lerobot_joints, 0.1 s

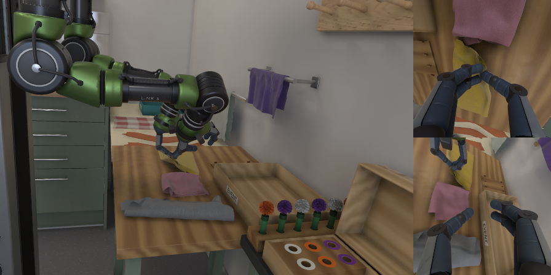R joints -3 -11 102 34 -102 -23, 419 -49 176, 40 71 -58, 82 1 57, 30, tips 0 -24 146, 12 23 147, -12 23 146. L joints -13 -9 92 6 -109 14, 372 149 68, 24 1 -97, -97 0 -24, 0, tips 0 5 141, 12 -7 144, -12 -7 145. Torso joints 794. Camera 199 -919 455, 25 93 -28, 97 -23 10
{"right_j1.pos": -2.6, "right_j2.pos": -11.0, "right_j3.pos": 101.6, "right_j4.pos": 33.9, "right_j5.pos": -101.9, "right_j6.pos": -22.6, "right_grip.pos": 24, "right_thumb_x.pos": 0.0, "right_thumb_y.pos": -24.0, "right_thumb_z.pos": 145.7, "right_index_x.pos": 11.5, "right_index_y.pos": 22.8, "right_index_z.pos": 146.5, "right_middle_x.pos": -11.5, "right_middle_y.pos": 22.9, "right_middle_z.pos": 146.4, "left_j1.pos": -13.4, "left_j2.pos": -9.0, "left_j3.pos": 92.2, "left_j4.pos": 5.9, "left_j5.pos": -108.6, "left_j6.pos": 14.1, "left_grip.pos": 0, "left_thumb_x.pos": 0.0, "left_thumb_y.pos": 5.1, "left_thumb_z.pos": 141.5, "left_index_x.pos": 11.5, "left_index_y.pos": -7.0, "left_index_z.pos": 144.3, "left_middle_x.pos": -11.5, "left_middle_y.pos": -6.9, "left_middle_z.pos": 144.5, "t1.pos": 794.1}

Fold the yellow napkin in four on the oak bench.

{"right_j1.pos": -3.7, "right_j2.pos": -10.2, "right_j3.pos": 100.6, "right_j4.pos": 35.8, "right_j5.pos": -102.5, "right_j6.pos": -22.8, "right_grip.pos": 24, "right_thumb_x.pos": 0.0, "right_thumb_y.pos": -23.2, "right_thumb_z.pos": 145.6, "right_index_x.pos": 11.5, "right_index_y.pos": 22.6, "right_index_z.pos": 146.5, "right_middle_x.pos": -11.5, "right_middle_y.pos": 22.6, "right_middle_z.pos": 146.4, "left_j1.pos": -7.6, "left_j2.pos": -14.1, "left_j3.pos": 101.6, "left_j4.pos": 6.1, "left_j5.pos": -105.9, "left_j6.pos": 5.4, "left_grip.pos": 0, "left_thumb_x.pos": 0.0, "left_thumb_y.pos": -3.1, "left_thumb_z.pos": 137.4, "left_index_x.pos": 11.5, "left_index_y.pos": 0.6, "left_index_z.pos": 141.2, "left_middle_x.pos": -11.5, "left_middle_y.pos": 0.9, "left_middle_z.pos": 141.3, "t1.pos": 794.1}
